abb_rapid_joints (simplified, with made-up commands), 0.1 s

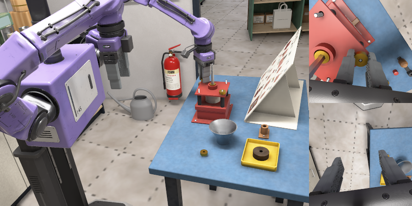R joints 154 45 71 110 95 128 -163, 340 -152 368, 0 0 -100, 0 100 0, 66. L joints 152 11 -1 97 6 -65 49, 522 306 143, 0 0 -100, -52 86 0, 24. Torso joints 668. Base. Camera 634 -855 710, -25 83 -50, 97 22 -11
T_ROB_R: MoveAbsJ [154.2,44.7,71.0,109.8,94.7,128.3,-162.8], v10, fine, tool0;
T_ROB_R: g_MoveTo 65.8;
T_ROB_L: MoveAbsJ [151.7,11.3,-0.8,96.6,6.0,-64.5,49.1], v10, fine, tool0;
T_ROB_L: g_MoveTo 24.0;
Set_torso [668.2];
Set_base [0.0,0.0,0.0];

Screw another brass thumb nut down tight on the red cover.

T_ROB_R: MoveAbsJ [154.2,44.8,71.1,110.0,94.8,128.2,-162.7], v10, fine, tool0;
T_ROB_L: MoveAbsJ [151.1,19.8,5.7,96.5,-5.0,-67.7,23.9], v400, fine, tool0;
T_ROB_L: g_MoveTo 0.0;
